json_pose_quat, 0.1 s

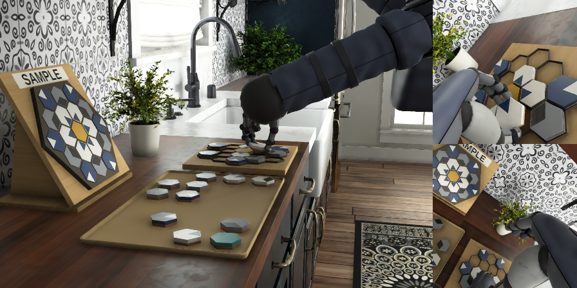R 440 35 1329, 0 0 -100, 100 0 0, 96, tips 15 -12 123, 21 106 124, 4 106 125, -13 107 122, -28 104 102. L 457 -90 970, 15 -8 -99, -87 46 -17, 41, tips 15 -18 124, 24 -74 125, 6 -74 125, -10 -43 56, -22 -42 51. Camera 149 1341 1283, 28 -94 -21, -96 -28 0
{"right": {"position": [0.440, 0.035, 1.329], "rotation": [0.000, -0.707, -0.707, 0.000], "gripper": 0.096, "thumb": [0.015, -0.012, 0.123], "index": [0.021, 0.106, 0.124], "middle": [0.004, 0.106, 0.125], "ring": [-0.013, 0.107, 0.122], "little": [-0.028, 0.104, 0.102]}, "left": {"position": [0.457, -0.090, 0.970], "rotation": [0.044, -0.516, 0.852, -0.073], "gripper": 0.041, "thumb": [0.015, -0.018, 0.124], "index": [0.024, -0.074, 0.125], "middle": [0.006, -0.074, 0.125], "ring": [-0.010, -0.043, 0.056], "little": [-0.022, -0.042, 0.051]}}

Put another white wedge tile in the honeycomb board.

{"left": {"position": [0.457, -0.090, 0.968], "rotation": [0.044, -0.516, 0.852, -0.074], "gripper": 0.027, "thumb": [0.016, -0.030, 0.122], "index": [0.023, -0.068, 0.124], "middle": [0.006, -0.069, 0.124], "little": [-0.021, -0.041, 0.051]}}
